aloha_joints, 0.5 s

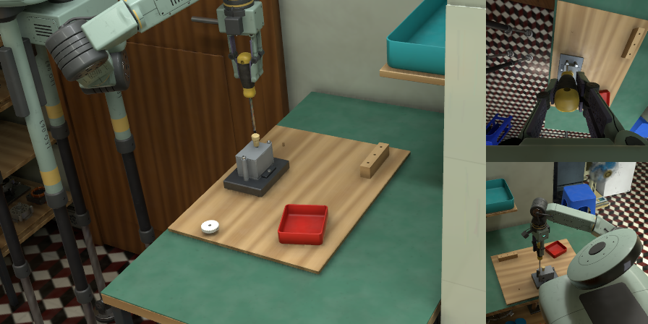R joints 59 118 -64 109 -54 103 -38, 609 39 266, 0 0 -100, 99 16 0, 31. Torso joints 611. Base. Camera 1503 -1283 1008, -49 70 -52, 85 52 -11
[1.023, 2.060, -1.110, 1.897, -0.950, 1.796, -0.671, 0.26, 0.611, 0.000, 0.000, 0.000]

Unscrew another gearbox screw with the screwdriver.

[1.029, 2.064, -1.114, 1.893, -0.944, 1.791, 0.531, 0.00, 0.610, 0.000, 0.000, 0.000]
